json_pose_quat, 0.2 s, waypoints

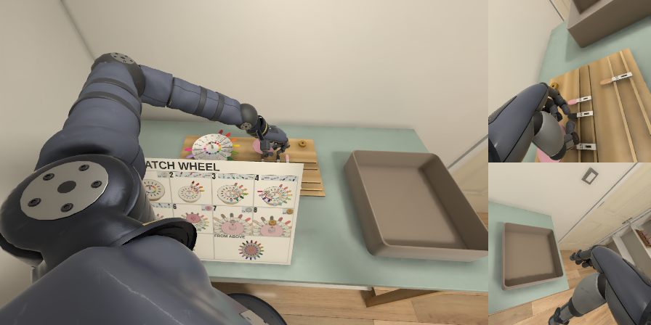R 475 -183 417, 0 0 -100, 100 0 0, 96, tips 15 -12 123, 21 106 124, 4 106 125, -13 107 122, -28 104 102. L 551 312 58, 1 -1 -100, -89 45 -2, 3, tips 17 -34 106, 18 -61 108, 6 -43 74, -10 -40 66, -22 -39 59. Base. Head 43 51. Camera 106 51 645, 46 42 -78, 68 -74 0
{"right": {"position": [0.475, -0.183, 0.417], "rotation": [0.000, 0.708, 0.707, 0.000], "gripper": 0.096, "thumb": [0.015, -0.012, 0.123], "index": [0.021, 0.106, 0.124], "middle": [0.004, 0.106, 0.125], "ring": [-0.013, 0.107, 0.122], "little": [-0.028, 0.104, 0.102]}, "left": {"position": [0.551, 0.312, 0.058], "rotation": [0.004, -0.525, 0.851, -0.007], "gripper": 0.003, "thumb": [0.017, -0.034, 0.106], "index": [0.018, -0.061, 0.108], "middle": [0.006, -0.043, 0.074], "ring": [-0.010, -0.040, 0.066], "little": [-0.022, -0.039, 0.059]}, "base": [0.000, 0.000, 0.000], "head": [0.742, 0.897]}

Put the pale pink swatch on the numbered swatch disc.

{"left": {"position": [0.572, 0.291, 0.048], "rotation": [0.003, -0.441, 0.898, -0.007], "gripper": 0.004, "index": [0.018, -0.060, 0.108], "little": [-0.022, -0.039, 0.060]}, "head": [0.740, 0.896]}
